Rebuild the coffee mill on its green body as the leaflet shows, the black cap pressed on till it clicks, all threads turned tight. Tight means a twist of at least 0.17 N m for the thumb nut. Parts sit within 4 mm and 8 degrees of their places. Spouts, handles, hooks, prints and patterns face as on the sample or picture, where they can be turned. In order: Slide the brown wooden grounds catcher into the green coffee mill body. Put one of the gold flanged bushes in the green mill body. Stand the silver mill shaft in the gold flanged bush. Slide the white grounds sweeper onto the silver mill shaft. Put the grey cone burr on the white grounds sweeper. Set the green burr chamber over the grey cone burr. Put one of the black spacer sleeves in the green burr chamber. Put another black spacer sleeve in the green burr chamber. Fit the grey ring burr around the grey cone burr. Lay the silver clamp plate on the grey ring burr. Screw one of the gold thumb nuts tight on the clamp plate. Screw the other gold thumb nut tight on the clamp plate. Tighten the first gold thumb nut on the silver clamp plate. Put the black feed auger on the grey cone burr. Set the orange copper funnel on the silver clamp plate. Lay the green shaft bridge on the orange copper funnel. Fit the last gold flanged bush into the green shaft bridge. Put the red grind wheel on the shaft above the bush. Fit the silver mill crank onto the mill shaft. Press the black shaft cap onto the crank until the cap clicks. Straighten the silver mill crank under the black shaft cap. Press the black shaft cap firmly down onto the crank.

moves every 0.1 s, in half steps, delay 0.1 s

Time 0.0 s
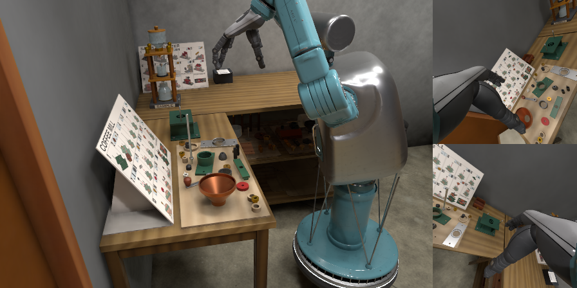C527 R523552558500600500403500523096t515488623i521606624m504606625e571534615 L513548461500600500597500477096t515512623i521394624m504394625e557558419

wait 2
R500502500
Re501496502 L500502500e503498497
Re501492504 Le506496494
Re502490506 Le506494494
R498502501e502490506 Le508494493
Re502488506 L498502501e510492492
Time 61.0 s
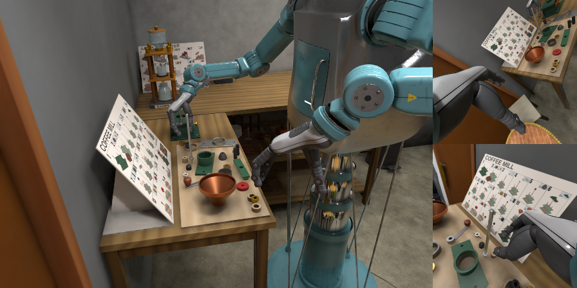C527 R464615503522590462413500450014t515526625i515568626m507543574e535573572 L531587375500600500594500466096t515512623i521394624m504394625e622532345

R517516470502500499500
R521518463
R518514468
R512508481
hold
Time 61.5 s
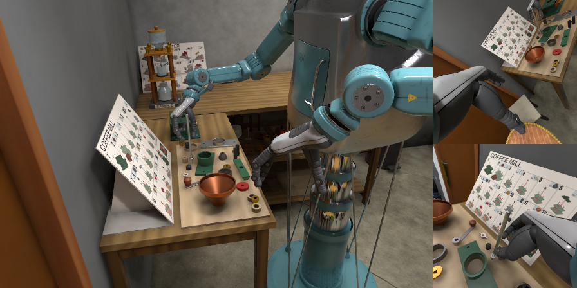C527 R467618496522590462413500450014t515526625i515568626m507543574e536576569 L531587375500600500594500466096t515512623i521394624m504394625e622532345

hold
hold
Rt500506500i500495500
hold
Rt500506500i500494500
Rt500505500i501494500
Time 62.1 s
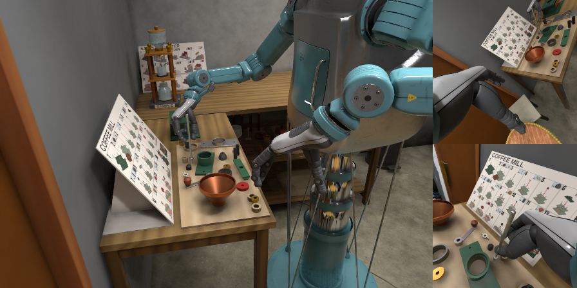C527 R468618496522590462413500450008t515531625i515564626m507543574e536576569 L531587375500600500594500466096t515512623i521394624m504394625e622532345

Rt500505500i501494500
Rt500505500i501494500
Rt500505500i500494500
Rt500505500i501494500
Rt500503499i500496499
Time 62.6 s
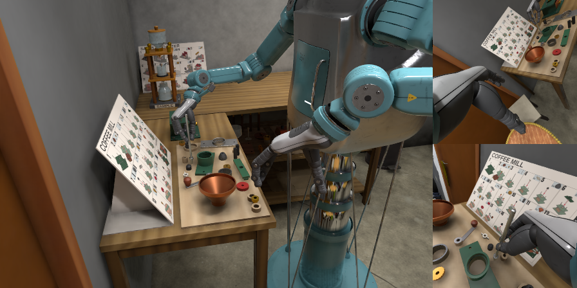C527 R468618496522590462413500450000t515536625i516557626m507543574e536576569 L531587375500600500594500466096t515512623i521394624m504394625e622532345

Rt500507497i501493497m500500498
R500502500t501511496i502490495m500500497
Rt501511496m500500497
Rt501512496i502489496m500500497
Rt501510497i501491497m500500497
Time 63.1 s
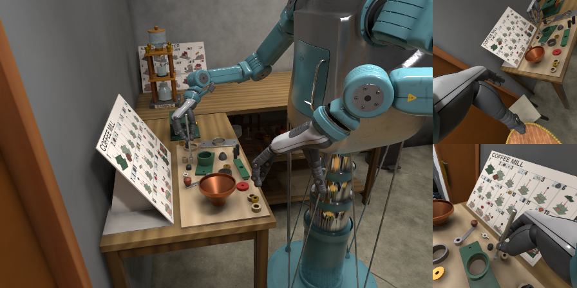C527 R468619496522590462413500450000t515538624i517555625m507543571e536576569 L531587375500600500594500466096t515512623i521394624m504394625e622532345

Rt501506498i501494498m500500497
Rt501505499m500500497
hold
R501496502m500501498
R501476515500502500500
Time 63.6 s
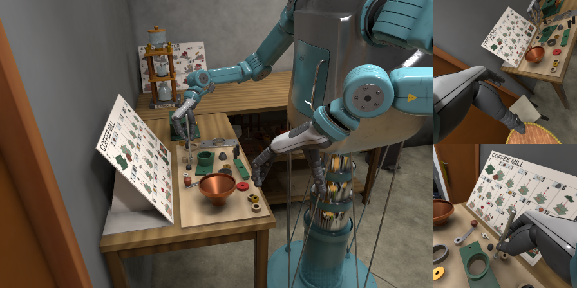C527 R468619496522590462413500450000t515537625i517556625m507543567e536576569 L531587375500600500594500466096t515512623i521394624m504394625e622532345

R503456533500506500500
R505450562500512500500i500495499
R509454588500516500500i500494499
R510460605500520500500t501508498i500493498
R510468609501520497500t501508497i501491497m500500499
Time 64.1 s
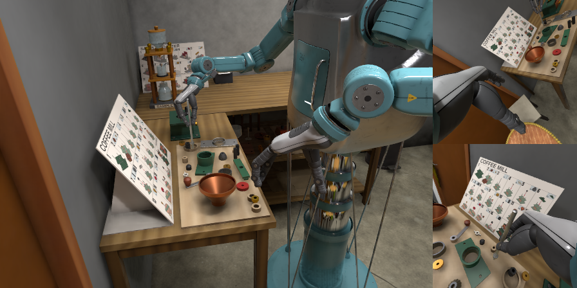C527 R469608511518590460409500459000t515537625i516556626m507544566e541571579 L531587375500600500594500466096t515512623i521394624m504394625e622532345

R504472609501520497500t502509497i502490496m500500498
R493472609500520500500t502510496i502490496
R483472606500522500500t502512496i502489496m500501498
R474474605502522499500
R463474603502520499500
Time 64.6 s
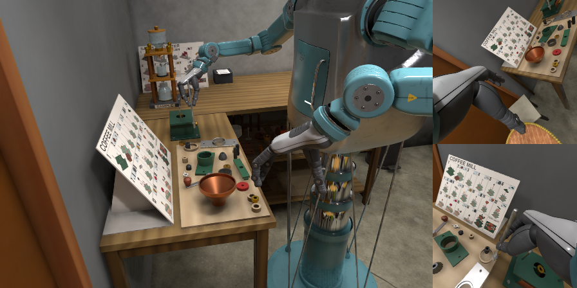C527 R467600539511590458403501477000t516538624i516555626m507545564e551557595 L531587375500600500594500466096t515512623i521394624m504394625e622532345

R453474600502520499500m500500499
R448476598502522499500
R449480593502520499500
R456494578500516500500
R466506559500512500500
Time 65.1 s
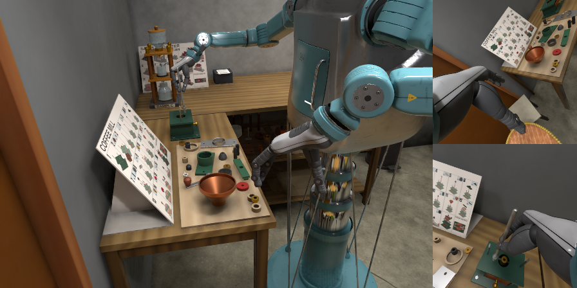C527 R455594565503590457400501495000t516538624i516555626m507545563e549551598 L531587375500600500594500466096t515512623i521394624m504394625e622532345

R482508532502508499500
hold
hold
hold
hold
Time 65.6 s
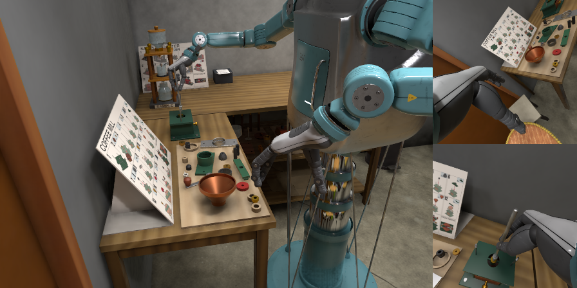C527 R451595571502591458400502500000t516538624i516555626m507545563e547551596 L531587375500600500594500466096t515512623i521394624m504394625e622532345

R499506498500500506500
R499512496502500510500
R499522498503500508500
R500522500501500504500
R500516500
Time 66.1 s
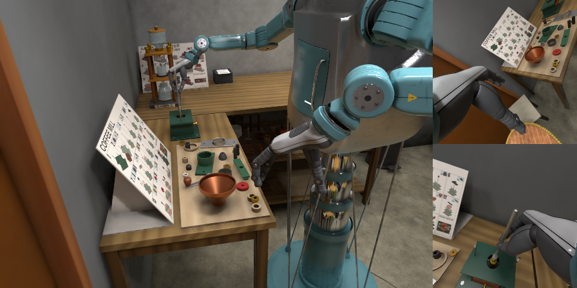C527 R451599571497591459400497500000t516538624i516555626m507545563e548553596 L531587375500600500594500466096t515512623i521394624m504394625e622532345

R500506500
hold
Rt501510497
hold
R500508500
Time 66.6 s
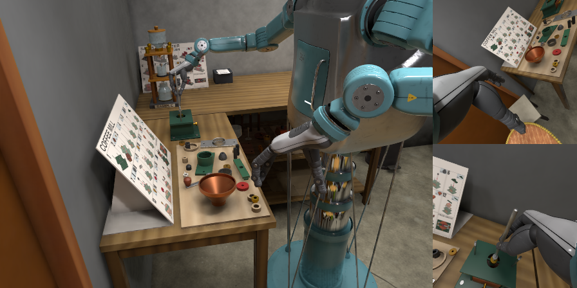C527 R451600571497591459400497500000t516538624i516555626m507545563e549554596 L531587375500600500594500466096t515512623i521394624m504394625e622532345

R500522500
R500524500
R500514500
hold
hold
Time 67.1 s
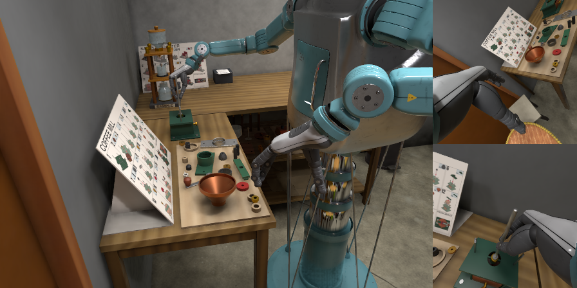C527 R451604571497591458400497500000t516538624i516555626m507545563e548556594 L531587375500600500594500466096t515512623i521394624m504394625e622532345

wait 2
R500500500t501506498i501494498
R500498500t499500500i500499500
Rt500499500i500501500
Rt500498500i500502500
Ri500502500
Rt500497500i499503500
Rt500492500i499508500m500498503
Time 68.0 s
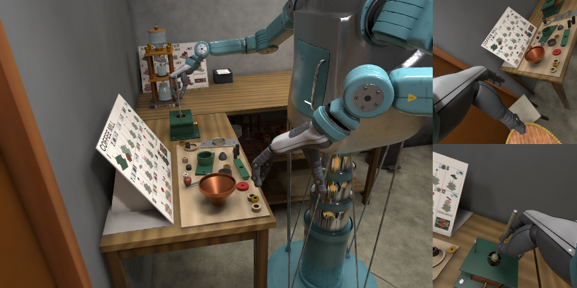C527 R451604571497591459400497500001t515535625i516557626m507545563e548556594 L531587375500600500594500466096t515512623i521394624m504394625e622532345

R500498500t500487500i499513500m500499503
R500492500t500486500i499515500m500499508
R500482500m499501505
R500462500m499500506
R500440500m500500504
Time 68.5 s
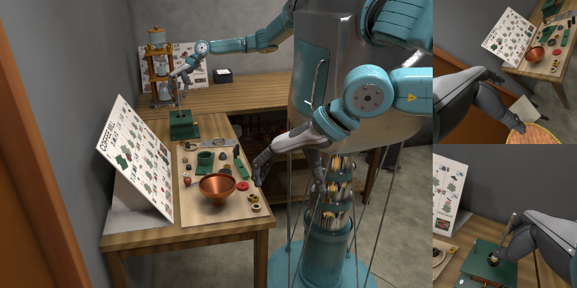C527 R451602571497591459400497500022t515521625i515573626m507544569e548555595 L531587375500600500594500466096t515512623i521394624m504394625e622532345

R499416498m500500502
R501404491500498500500m500500502
R505422460500492500500
R508458427499486498500
R510504409499484498500m500500501
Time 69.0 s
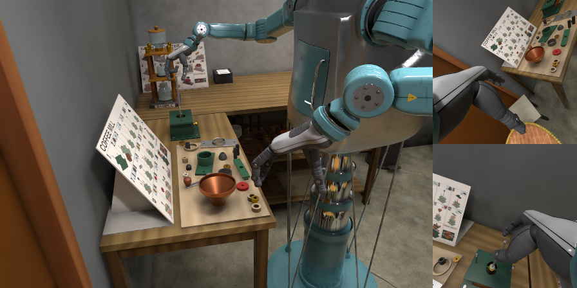C527 R452582567498591459400496498025t515519625i515575626m506544573e548546599 L531587375500600500594500466096t515512623i521394624m504394625e622532345

R508540406500484500500
R511558407498482501500
R509562407497482499500
R510562409499484498500
R509562407500484500500
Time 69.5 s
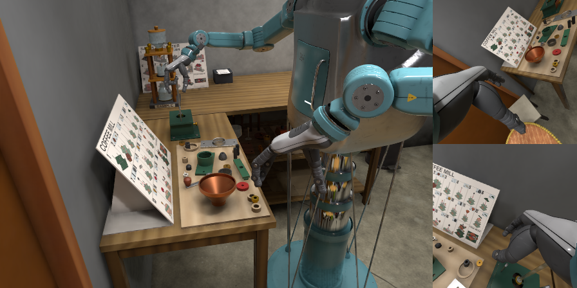C527 R454591543505591458402498482025t515519625i515575626m506544574e543555593 L531587375500600500594500466096t515512623i521394624m504394625e622532345

R509562407500482500500
R510562409500482500500
R510562409499484498500
R510564409499484498500
R510562409500484500500
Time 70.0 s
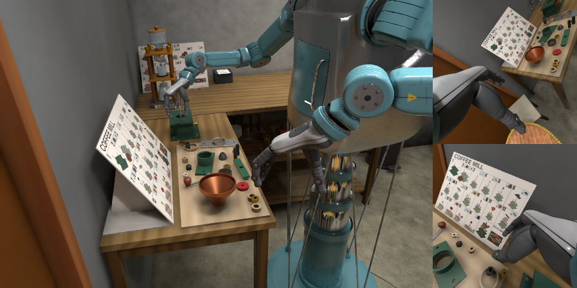C527 R457608518513591460406499467025t515519625i515575626m506544574e537568580 L531587375500600500594500466096t515512623i521394624m504394625e622532345

R510562409500484500500
R510562409500484500500
R510562409500484500500
R510562409500484500500
R510560411500484500500
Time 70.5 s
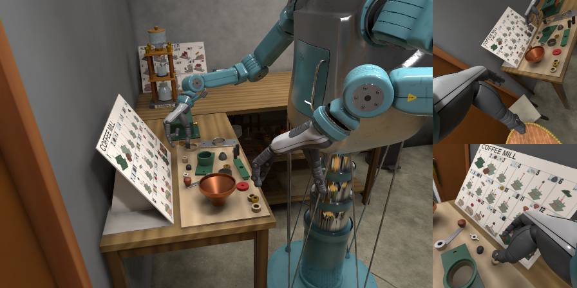C527 R460624494519591462412499453026t515519625i515575626m506544574e532577563 L531587375500600500594500466096t515512623i521394624m504394625e622532345

R509554424500486500500
R505542443500490500500
R504524471
R501508491500498500500
hold
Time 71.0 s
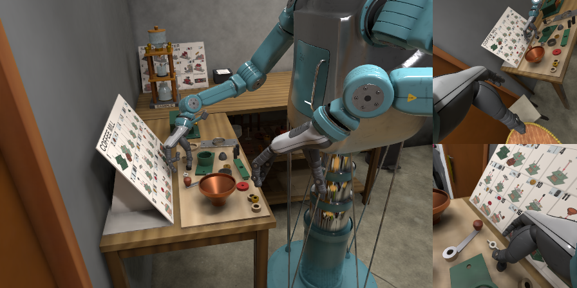C527 R462637477524591465417500444026t515519625i515575626m506544574e528581549 L531587375500600500594500466096t515512623i521394624m504394625e622532345

hold
hold
R509506490t500506500i500493500
R517514481500502500500
R515520482i500493500
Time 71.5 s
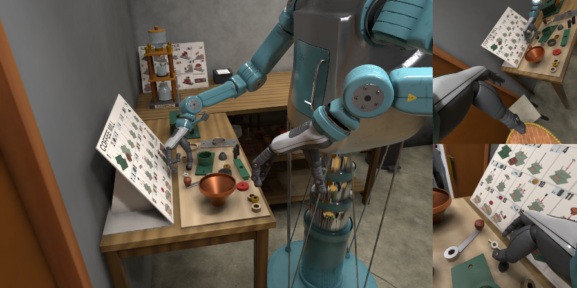C527 R463638476524591465417500444022t515521625i515572626m506544574e528581548 L531587375500600500594500466096t515512623i521394624m504394625e622532345

R509520488t500505500i500492500
R505516496502500499500t500505500i500492500
R502506499t500505500i501492500
Rt500505500i501492500
Rt500505500i501492500
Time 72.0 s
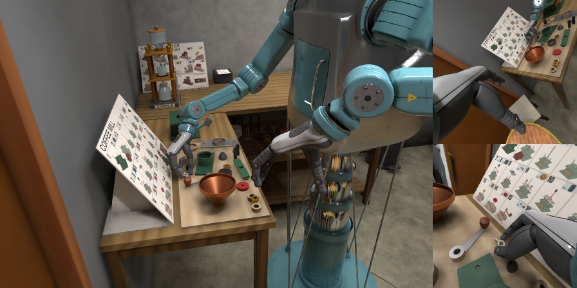C527 R465641474524591465417500444009t515528625i516561626m506544574e529582546 L531587375500600500594500466096t515512623i521394624m504394625e622532345

Rt500506499i501492499
Rt500504499i501494498
Rt500508497i501491496m500500498
Rt501511497i502490496m500500497
hold
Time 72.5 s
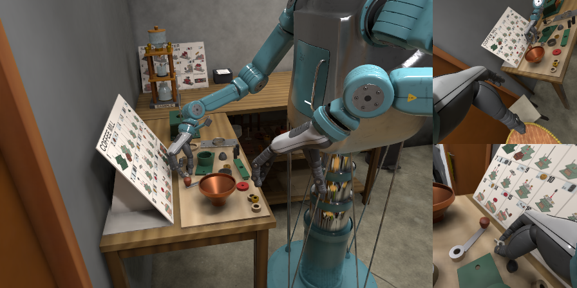C527 R465641474524591465417500444006t515529625i516557626m506544573e529582546 L531587375500600500594500466096t515512623i521394624m504394625e622532345

Rm500500497
Rt501510497m500500497
hold
Rm500500497
R499500498
Rm500500497
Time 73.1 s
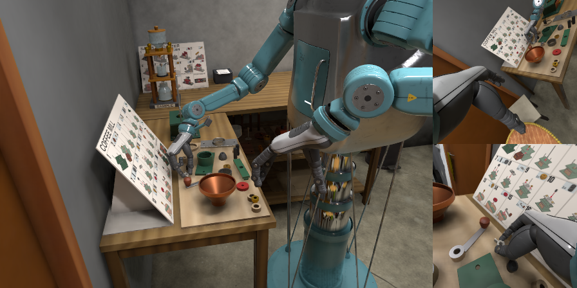C527 R465641474524591465417500444005t515530624i517557626m506544569e529582546 L531587375500600500594500466096t515512623i521394624m504394625e622532345

hold
Rm500500497
hold
hold
R497478516500502500500m500501498
R494454536
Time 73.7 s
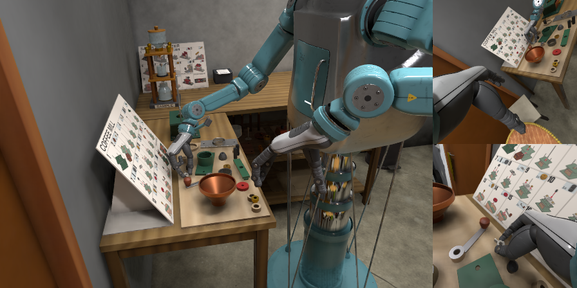C527 R465641474524591465417500444005t515530624i517557626m506544564e529582546 L531587375500600500594500466096t515512623i521394624m504394625e622532345

R493438562500504500500
R490430578
R487428588499504498500
R486430590499504498500
R488434590500504500500
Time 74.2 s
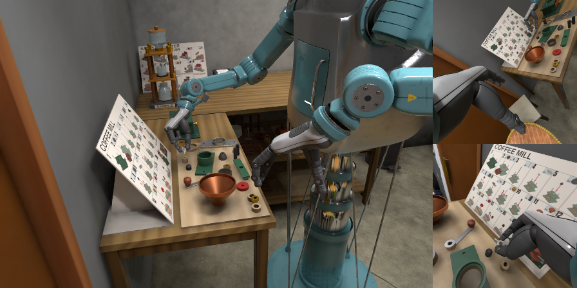C527 R462623492522591464415500447006t515530624i517557626m506545563e531578561 L531587375500600500594500466096t515512623i521394624m504394625e622532345

R488434590500504500500
R487432592500504500500
R486432590500504500500
R486432590499504498500
R486432590499504498500
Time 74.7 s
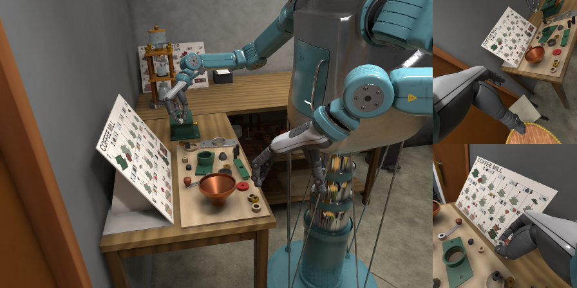C527 R458606516521591463413500451006t515530624i517557626m506545563e533568577 L531587375500600500594500466096t515512623i521394624m504394625e622532345

R486432590500504500500
R488434590502506499500
R488434590
R487432592499504498500t502510498
R486432590500504500500
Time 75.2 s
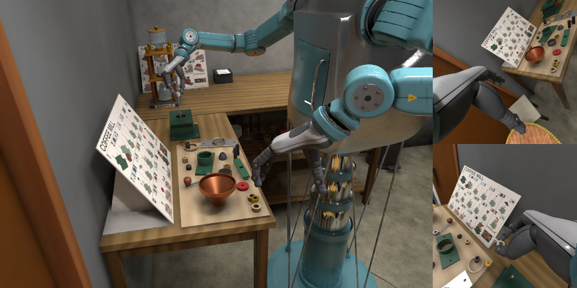C527 R455588540520591463411501454006t515530624i517557626m506545563e535556588 L531587375500600500594500466096t515512623i521394624m504394625e622532345

R486432590500504500500
R488434590500506500500
R488436590
R489446576502504499500
R491460558
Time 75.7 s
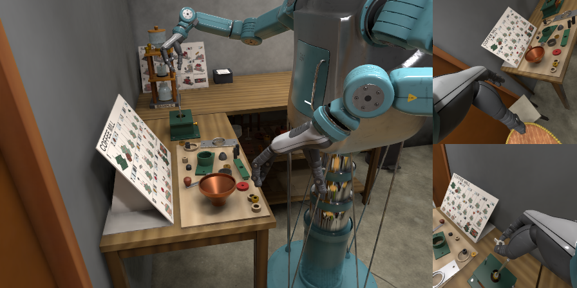C527 R452570564518591462409500458006t516530625i517557626m506545563e533546593 L531587375500600500594500466096t515512623i521394624m504394625e622532345

R495480534
hold
hold
R500500500
R500500500
R498516501499498498500
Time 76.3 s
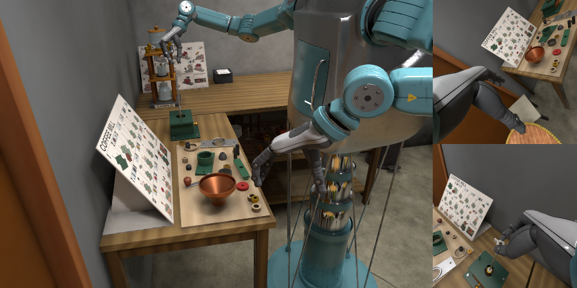C527 R451566570518591462409501459006t516530625i517557626m506545563e531542593 L531587375500600500594500466096t515512623i521394624m504394625e622532345

R498542501499494498500
R498560501499492498500
R498560501500494500500
R498544501
R500520500
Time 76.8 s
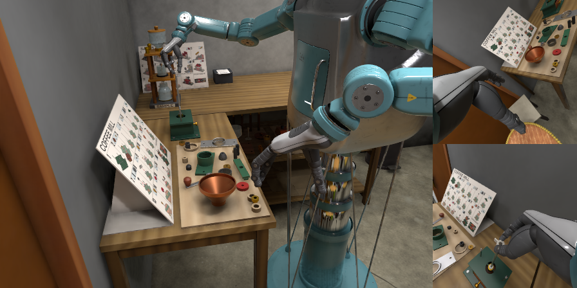C527 R450578570520590463411502455006t516530625i517557626m506545563e530546590 L531587375500600500594500466096t515512623i521394624m504394625e622532345

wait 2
R500500500
hold
R500512500
R500534500
R500556500e501512496
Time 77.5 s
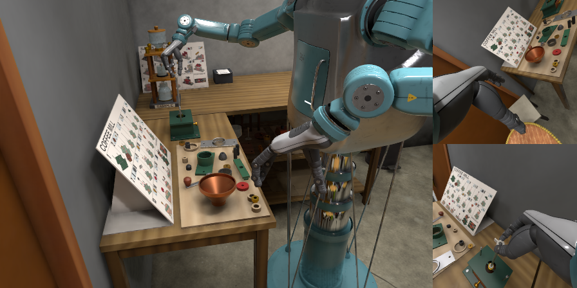C527 R450580570520591463411501455006t516530625i517557626m506545563e530547590 L531587375500600500594500466096t515512623i521394624m504394625e622532345

R500568500
R500570500
R499570498
R499570498
R500570500
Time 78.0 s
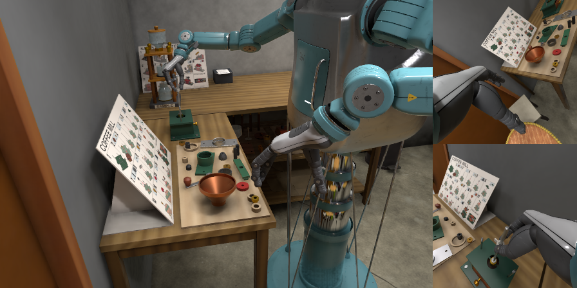C527 R450597570520590463411501455006t516530625i517557626m506545563e530552587 L531587375500600500594500466096t515512623i521394624m504394625e622532345

R500570500
R500570500
R500566500
R498558501
R500540500
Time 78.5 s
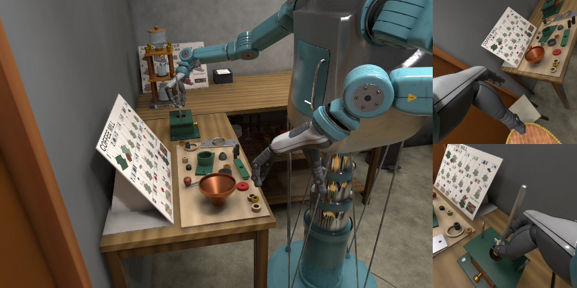C527 R450615570520590462411501455006t516530625i517557626m506545563e527558580 L531587375500600500594500466096t515512623i521394624m504394625e622532345

R500518500
R500504500
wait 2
Ri501491497
Rt500505499i499499500
Rt499489502i498518503m500500502
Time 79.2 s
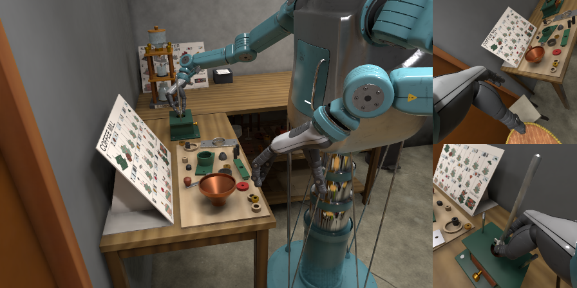C527 R450620570520591463411501455006t517530625i517557626m506545563e525559578 L531587375500600500594500466096t515512623i521394624m504394625e622532345

Rt499471502i499530502m500499507
Rt499463500i498544497m500499509
Rt500470497i500533495m500499505
Rt500481496i501520495m500500505
Rm500500504
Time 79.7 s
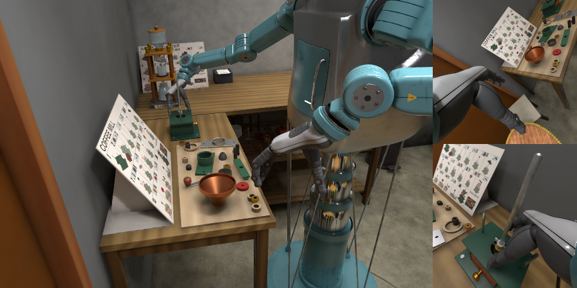C527 R450621570520591463411502455059t516497626i514599626m506544571e525559578 L531587375500600500594500466096t515512623i521394624m504394625e622532345

Rm500500503
hold
R500496500t500502500i500498500
R500470500t500508501i500493500
R500440500t500513501i500490500
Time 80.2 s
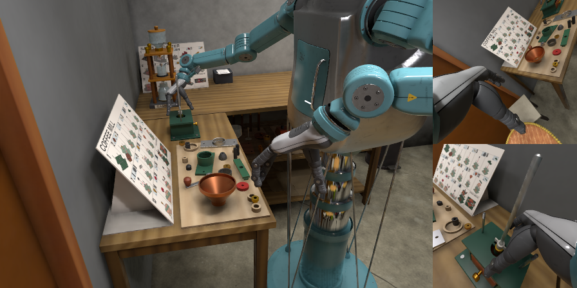C527 R450620570520591463411502455068t516488623i516600626m506544574e525559578 L531587375500600500594500466096t515512623i521394624m504394625e622532345

R501412502t500513499
R500394500t499513493i499492491
R500386500t500513486i500489484
R502386499499498498500t500512484i500489483e505456530
R504388492499494498500t501506492i501494493
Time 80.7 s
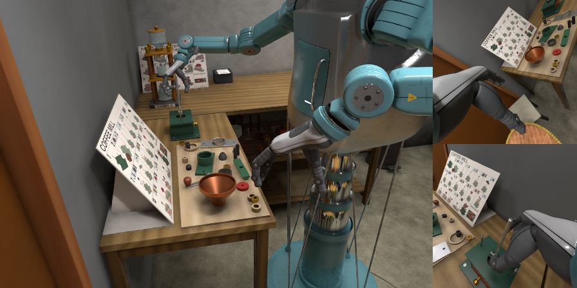C527 R450597570520591463411502455040t515509618i515583618m506544574e530553587 L531587375500600500594500466096t515512623i521394624m504394625e622532345

R510400481499488498500t499504497m500500499
R524444461498478501500t500501498i500500498m500500501
R537492444498466501500t499500500i499501499m499500500
R543532436497460499500t500503500i500497499m500500498
R542550434497460499500t500501499i500500499m500499500
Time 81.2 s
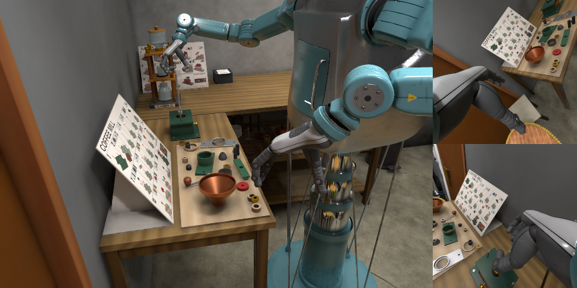C527 R455579563526591467419502441029t516516608i516577609m506544574e530547590 L531587375500600500594500466096t515512623i521394624m504394625e622532345

R543560431498460501500t500501499i500499499m501500500
R544564433500460500500t500503499i500497499m500500499
R544564433499462498500t500499499i500500499m500500501
R544564433497462499500i500498499m500500501
R544564433498460501500t501499499i500501500
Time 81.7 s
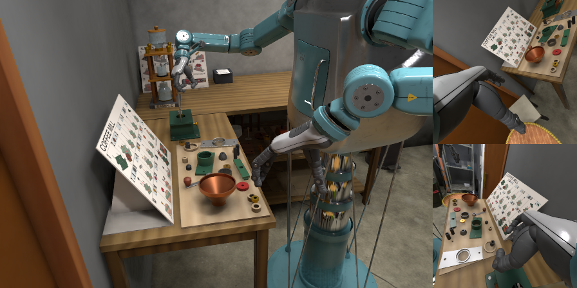C527 R467594545537590478445502416026t515518608i516575608m506543573e530556585 L531587375500600500594500466096t515512623i521394624m504394625e622532345

R544564433500460500500i500501500
R544564433500462500500
R544564433500460500500
R544564433497460499500
R542562434497462499500
